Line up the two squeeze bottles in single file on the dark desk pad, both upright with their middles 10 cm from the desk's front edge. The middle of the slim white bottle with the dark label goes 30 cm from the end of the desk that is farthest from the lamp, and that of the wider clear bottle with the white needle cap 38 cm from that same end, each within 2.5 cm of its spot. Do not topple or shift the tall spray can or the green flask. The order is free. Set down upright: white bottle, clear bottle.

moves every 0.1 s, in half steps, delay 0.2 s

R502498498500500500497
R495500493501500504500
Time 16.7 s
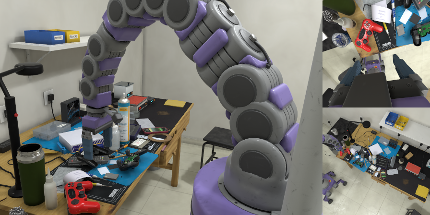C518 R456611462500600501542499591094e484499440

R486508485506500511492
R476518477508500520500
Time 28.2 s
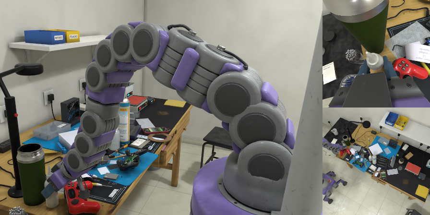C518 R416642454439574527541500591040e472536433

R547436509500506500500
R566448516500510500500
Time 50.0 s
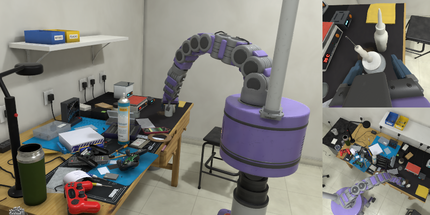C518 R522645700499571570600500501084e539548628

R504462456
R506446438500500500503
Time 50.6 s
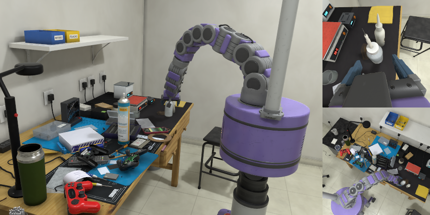C518 R523632685498571571600501502090e538530618

R520444449
R513460462
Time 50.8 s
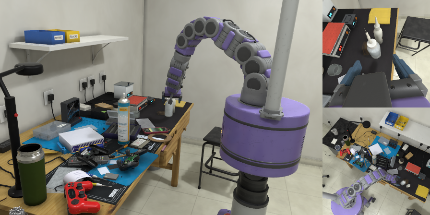C518 R524626679498571571600501502093e537526615

R508478477
R504488491
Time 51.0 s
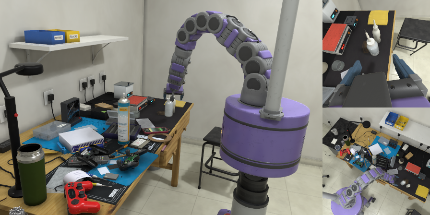C518 R526620673498570571600501502093e538519609

R503494496
hold
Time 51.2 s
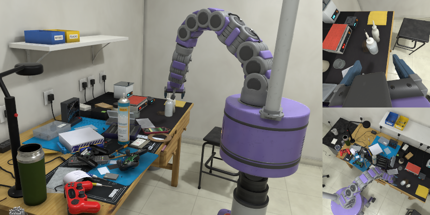C518 R527618671499571571600500502093e538517608

hold
hold
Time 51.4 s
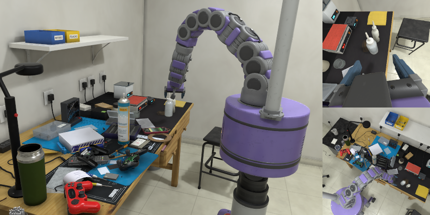C518 R527617671499571571600500502093e538517607

hold
R501498496
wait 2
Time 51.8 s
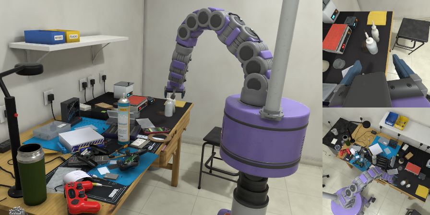C518 R527617671499571571600500501093e538517607

hold
hold
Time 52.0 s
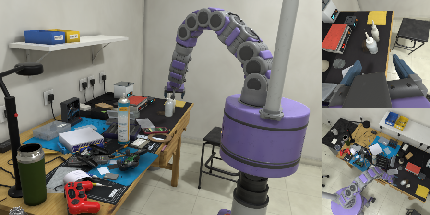C518 R527617670499571571600500501093e538517607

hold
hold
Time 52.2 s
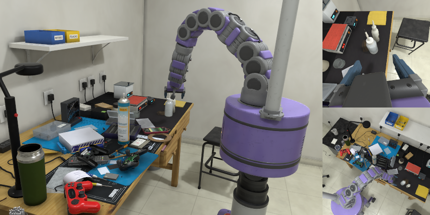C518 R527617671499571571600500501093e538517607

hold
hold
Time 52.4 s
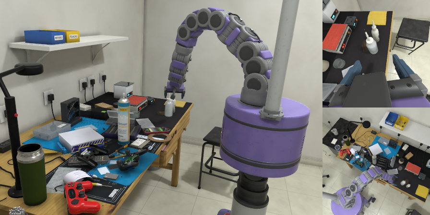C518 R527617671499571571600500501093e538517607

hold
hold
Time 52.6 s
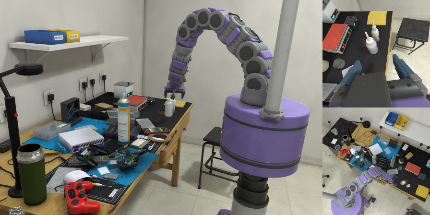C518 R527617671499571571600500501093e538517607

done
